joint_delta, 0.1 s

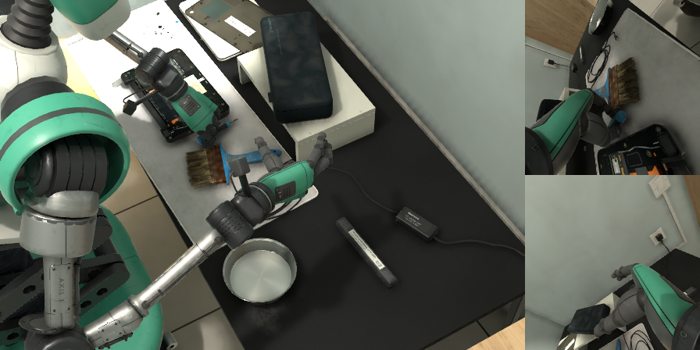R joints -4 28 14 137 61 -26 55, 534 -191 332, 45 87 -21, 88 -47 -3, 96, tips 15 -11 123, 23 101 125, 6 105 125, -10 40 68, -22 39 61. L joints 61 59 -79 106 40 -24 -24, 492 158 24, 32 13 -94, -21 98 7, 7, tips 15 -31 124, 15 -62 125, 7 -45 63, -10 -43 56, -22 -41 51. Torso joints 6. Camera 126 -988 1412, 24 56 -79, 88 -47 -6

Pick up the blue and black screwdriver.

R509538427456564571425481t500512501i501487500m500488500r500500499l500500498 L516539517565526469514493t501488496i502512496m500500501r500500500l500500500
